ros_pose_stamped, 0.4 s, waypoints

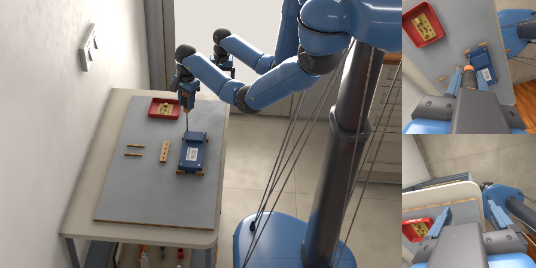R 312 -453 102, 0 0 -100, -100 8 0, 86. L 448 -186 194, 0 0 -100, -77 64 0, 33. Base. Camera 376 1392 1468, 1 -74 -67, -100 -1 0
right_pose: {position: {x: 0.3119, y: -0.4533, z: 0.1017}, orientation: {x: -0.677, y: 0.736, z: 0.001, w: 0.000}}
right_gripper: {position: 0.0863}
left_pose: {position: {x: 0.4480, y: -0.1859, z: 0.1937}, orientation: {x: -0.423, y: 0.906, z: 0.000, w: 0.002}}
left_gripper: {position: 0.0325}
base: {forward: 0.0000, left: 0.0000, turn_left: 0.000}

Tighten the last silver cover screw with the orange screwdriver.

right_pose: {position: {x: 0.3121, y: -0.4534, z: 0.1018}, orientation: {x: -0.677, y: 0.736, z: 0.001, w: 0.001}}
left_pose: {position: {x: 0.4463, y: -0.1852, z: 0.1931}, orientation: {x: -0.781, y: 0.624, z: 0.001, w: 0.002}}
left_gripper: {position: 0.0000}
base: {forward: 0.0001, left: -0.0001, turn_left: 0.000}
